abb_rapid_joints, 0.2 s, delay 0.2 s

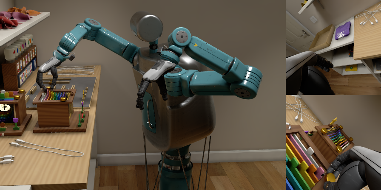R joints 138 35 -112 106 81 -69 74, 583 -139 152, -1 0 -100, 100 -1 -1, 16, tips 15 32 124, 24 63 125, 6 64 124. L joints 92 123 -32 130 104 -91 39, 297 469 246, 0 0 -100, -91 -42 0, 96, tips 15 12 123, 21 -106 124, 4 -106 125. Torso joints 178. Base. Camera 705 1598 638, -30 -91 -30, -95 31 1
T_ROB_R: MoveAbsJ [138.5,34.7,-111.8,105.6,81.0,-68.6,73.7], vmax, fine, tool0;
T_ROB_R: g_MoveTo 16.0;
T_ROB_R: Set_thumb [14.9,32.4,123.8];
T_ROB_R: Set_index [24.2,63.1,124.5];
T_ROB_R: Set_middle [5.8,63.7,124.3];
T_ROB_L: MoveAbsJ [91.8,122.8,-32.4,129.7,103.7,-91.0,39.1], vmax, fine, tool0;
T_ROB_L: g_MoveTo 96.0;
T_ROB_L: Set_thumb [15.2,12.0,123.1];
T_ROB_L: Set_index [21.2,-105.7,124.2];
T_ROB_L: Set_middle [4.1,-106.2,125.3];
Set_torso [178.0];
Set_base [0.0,0.0,0.0];

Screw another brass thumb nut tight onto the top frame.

T_ROB_R: MoveAbsJ [138.7,15.9,-115.2,89.5,90.7,-95.2,117.9], vmax, fine, tool0;
T_ROB_R: g_MoveTo 1.6;
T_ROB_R: Set_thumb [15.6,43.4,121.0];
T_ROB_R: Set_index [22.6,58.8,123.8];
T_ROB_R: Set_middle [5.8,59.1,122.9];
T_ROB_L: MoveAbsJ [91.8,122.8,-32.3,129.7,103.8,-91.1,39.1], vmax, fine, tool0;
Set_base [0.1,0.0,0.0];
